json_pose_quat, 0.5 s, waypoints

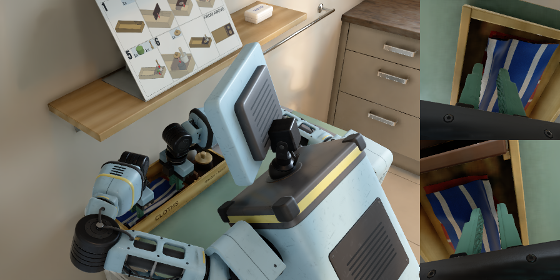R 539 48 71, 15 1 -99, -99 1 -15, 20. L 541 213 71, 15 0 -99, 99 1 15, 20. Base. Camera -288 710 1052, 56 -56 -61, -73 -68 -4
{"right": {"position": [0.539, 0.048, 0.071], "rotation": [0.056, -0.703, 0.707, -0.051], "gripper": 0.020}, "left": {"position": [0.541, 0.213, 0.071], "rotation": [0.054, 0.702, 0.708, 0.055], "gripper": 0.020}, "base": [0.000, 0.000, 0.000]}

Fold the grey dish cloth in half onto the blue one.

{"right": {"position": [0.539, 0.048, 0.105], "rotation": [0.035, -0.704, 0.708, -0.031]}, "left": {"position": [0.540, 0.213, 0.106], "rotation": [0.034, 0.703, 0.709, 0.036]}}
